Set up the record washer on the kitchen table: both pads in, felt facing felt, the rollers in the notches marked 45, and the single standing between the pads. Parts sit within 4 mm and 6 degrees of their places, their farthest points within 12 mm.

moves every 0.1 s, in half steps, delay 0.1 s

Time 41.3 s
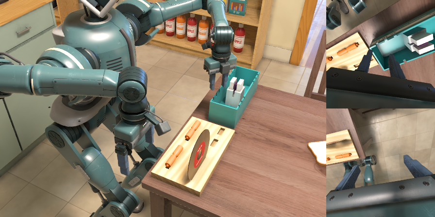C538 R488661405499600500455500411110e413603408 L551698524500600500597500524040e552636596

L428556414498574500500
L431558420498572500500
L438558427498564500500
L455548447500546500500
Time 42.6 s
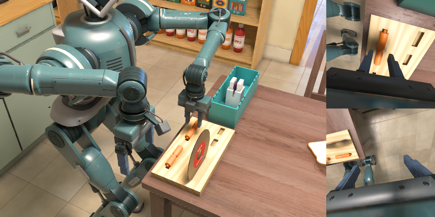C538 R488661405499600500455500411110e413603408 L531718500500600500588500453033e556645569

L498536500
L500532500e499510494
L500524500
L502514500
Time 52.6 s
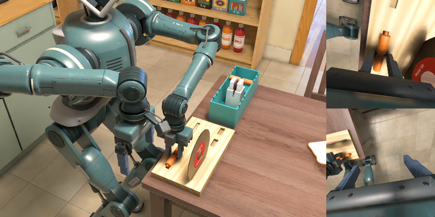C538 R488661405499600500455500411110e413603408 L513724466500600500588500453032e543645530

L500504500
L500500500
L500500500500500500484
hold
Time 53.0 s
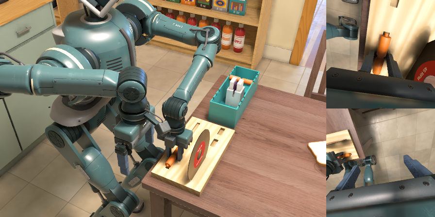C538 R488661405499600500455500411110e413603408 L513726466500600500588500453032e543647530

hold
hold
hold
L500500500500500500494
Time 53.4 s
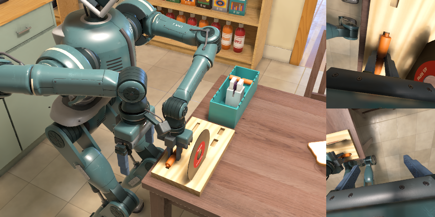C538 R488661405499600500455500411110e413603408 L513726466500600500588500453021e543647530

hold
hold
hold
hold
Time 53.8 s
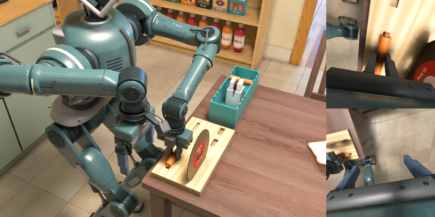C538 R488661405499600500455500411110e413603408 L513726466500600500588500453021e543647530

L500482500
L502462504500502500500
L512436513500510500500
L524420527500518500500
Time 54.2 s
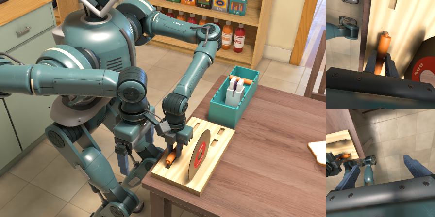C538 R488661405499600500455500411110e413603408 L513721467500600500588500452021e543644531

L540420547500530500500
L555434568502542500500
L565450580502552500500
L569466584500556500500
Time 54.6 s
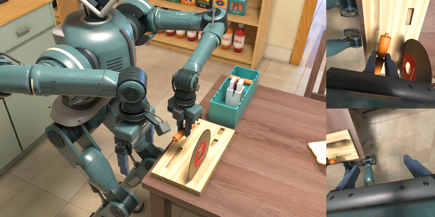C538 R488661405499600501455500411110e413603408 L523705478500600500573500431021e549635544

L572478588500556500500
L572484588502556500500e515490603
L574490589502558498500
L574496587502558500500
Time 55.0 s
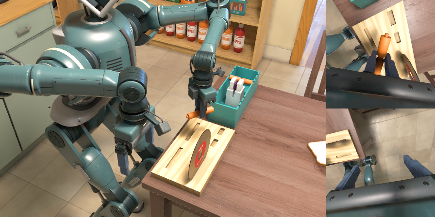C538 R488661405499600501455500411110e413603408 L540700499500600499533499406021e555633572

L574500587502558500500
L574504589502558500500
L572506590500558498500
L572508588500558500500e480512581
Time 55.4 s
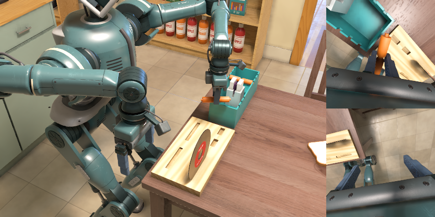C538 R488661405499600501455500411110e413603408 L556701518500600499491499400021e553636593

L569512582502556500500e479506569
L564514574502550498500
L545516555500538498500
L529514535500524500500
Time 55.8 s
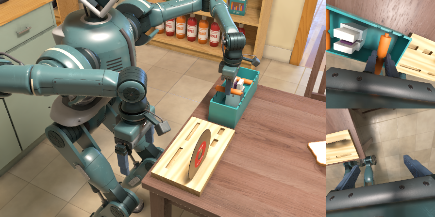C538 R488661405499600500455500411110e413603408 L568704534500600499457499410021e549638606

L514508516502512500500
hold
hold
hold
L500506498
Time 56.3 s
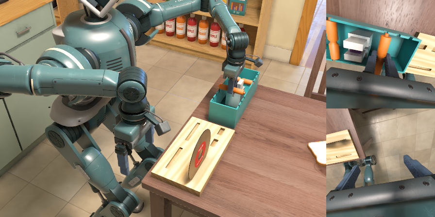C538 R488661405499600500455500411110e413603408 L570705536500600500453500412021e548639607

L499514496500498500500
L500520498
L500518500
L500518500
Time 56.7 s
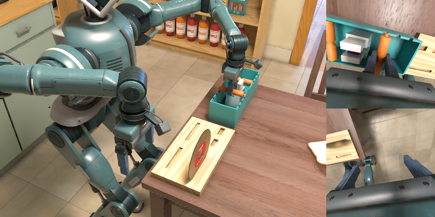C538 R488661405499600500455500411110e413603408 L570707536500600500453500412021e549640606

L500518500
L500518500
L498518498498500500500
L498510498
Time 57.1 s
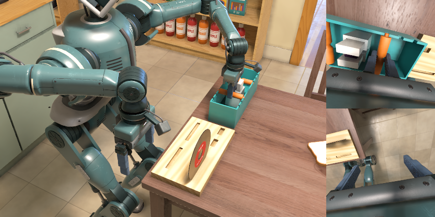C538 R488661405499600500455500411110e413603408 L570711536500600500453500412021e549641606

hold
hold
L498500498500500500512
hold
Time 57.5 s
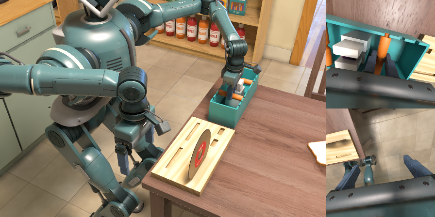C538 R488661405499600500455500411110e413603408 L570712536500600500453500412024e549642606

hold
hold
hold
hold
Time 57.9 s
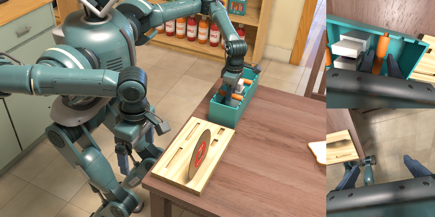C538 R488661405499600500455500411110e413603408 L570712536500600500453500412033e549642606

hold
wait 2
L500484500
L500464498
L494440485500492500500
